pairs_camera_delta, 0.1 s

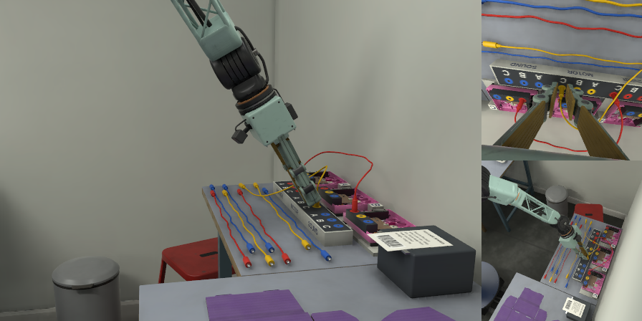R 156 74 1154, 49 82 28, -19 -21 96, 21. Base. Camera 385, 0 -98 -21

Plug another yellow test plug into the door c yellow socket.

position x=-1 y=-1 z=+0 rotation rx=+0.0 ry=+0.1 rz=+0.0 | base forward=+0 left=+0 turn_left=+0.0
